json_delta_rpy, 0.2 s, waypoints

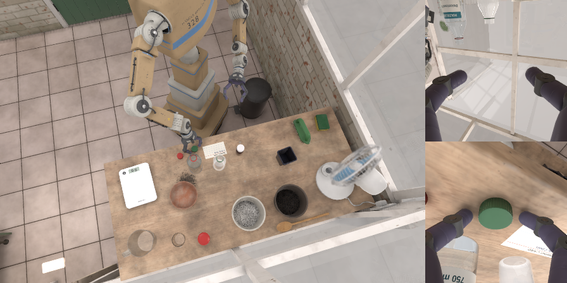R 332 -487 896, 32 -12 -94, 34 94 0, 51, tips 0 -34 146, 0 34 146. L 407 -184 1076, 34 -94 0, 94 34 0, 66, tips 0 41 146, 0 -41 146. Camera 608 -794 2291, -14 27 -95, 87 50 1

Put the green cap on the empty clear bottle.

{"right": {"position": {"x": -0.8, "y": -0.4, "z": -0.6}, "rotation": {"roll": -0.1, "pitch": 0.1, "yaw": 0.0}, "grip": 0.36, "thumb": {"thumb_x": 0.0, "thumb_y": 5.0, "thumb_z": 0.0}, "index": {"index_x": 0.0, "index_y": -4.9, "index_z": 0.0}}, "left": {"position": {"x": 0.3, "y": -0.1, "z": -0.2}, "thumb": {"thumb_x": 0.0, "thumb_y": -0.5, "thumb_z": 0.2}, "index": {"index_x": 0.0, "index_y": 0.4, "index_z": 0.7}}}
